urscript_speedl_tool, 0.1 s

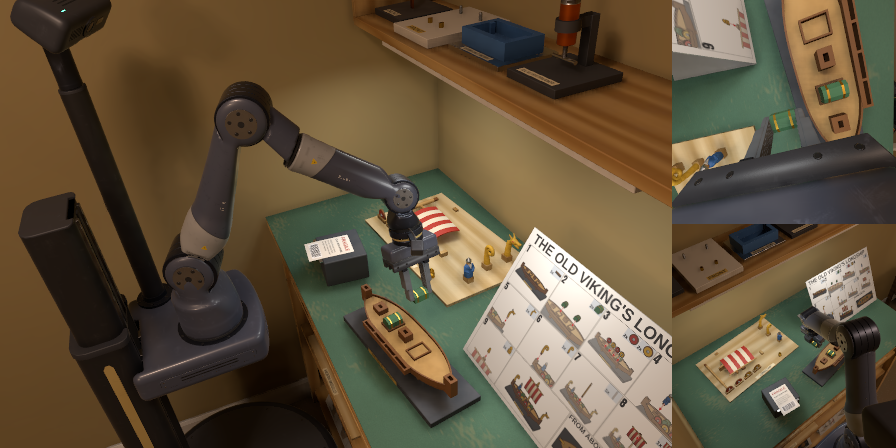R 84 788 886, 12 97 -23, -90 0 -45, 33. Base. Camera 891, -7 56 83, 99 12 0

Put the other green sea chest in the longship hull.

speedl(in_tool([0.172, 0.149, -0.022, 0.00, 0.00, 0.00]), a=5)
rq_move(193)
set_base([0.000, 0.000, 0.00])
